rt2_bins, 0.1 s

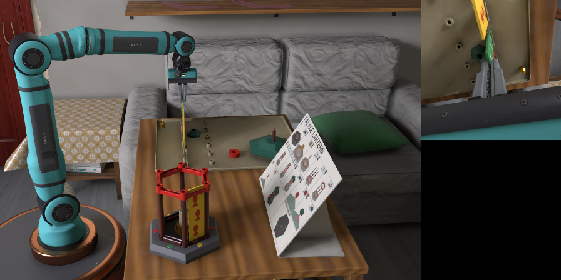R 471 348 191, 0 0 -100, -95 -30 0, 3. Base. Camera 944 -1379 931, -18 87 -46, 98 21 0

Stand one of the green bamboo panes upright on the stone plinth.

0 128 128 133 128 128 128 255 128 128 128
